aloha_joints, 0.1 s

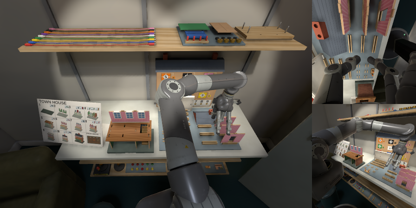R joints 2 73 -80 88 35 109 75, 475 -398 181, -5 15 -99, -96 27 9, 19, tips 0 -22 176, 30 124 157, 0 20 178, -30 125 157. Torso joints 777. Base. Camera 18 132 890, 68 -21 -70, -30 -96 0
[0.036, 1.281, -1.391, 1.534, 0.619, 1.898, 1.302, 0.12, 0.000, -0.022, 0.176, 0.030, 0.124, 0.157, 0.000, 0.020, 0.178, -0.030, 0.125, 0.157, 0.777, 0.000, 0.000, 0.000]

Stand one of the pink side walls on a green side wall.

[0.108, 1.333, -1.410, 1.485, 0.672, 1.853, 1.290, 0.12, 0.000, -0.021, 0.176, 0.030, 0.124, 0.157, 0.000, 0.020, 0.178, -0.030, 0.124, 0.157, 0.777, 0.000, 0.000, 0.000]
